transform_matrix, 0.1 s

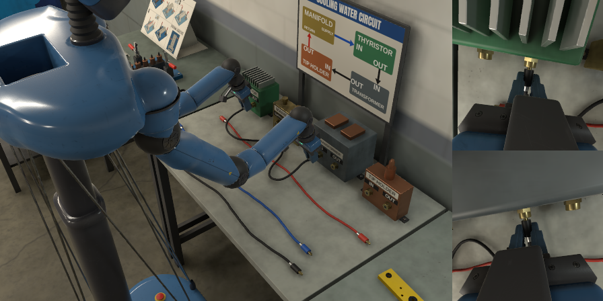R 682 -90 58, 32 6 -95, 1 -100 -7, 17. L 679 324 58, 31 6 -95, 1 -100 -6, 17. Base. Camera -262 -1133 1223, 38 68 -63, 84 -54 -6
right matrix: 0.949 0.006 0.316 0.682 -0.015 -0.998 0.065 -0.090 0.316 -0.066 -0.947 0.058; gripper: 0.017
left matrix: 0.949 0.006 0.315 0.679 -0.013 -0.998 0.060 0.324 0.315 -0.061 -0.947 0.058; gripper: 0.017
base: 0.000 0.000 0.000

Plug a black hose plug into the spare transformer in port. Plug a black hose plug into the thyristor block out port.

right matrix: 0.943 0.005 0.333 0.699 -0.018 -0.998 0.066 -0.090 0.332 -0.068 -0.941 0.058; gripper: 0.000
left matrix: 0.942 0.006 0.334 0.697 -0.016 -0.998 0.061 0.324 0.334 -0.063 -0.941 0.059; gripper: 0.000
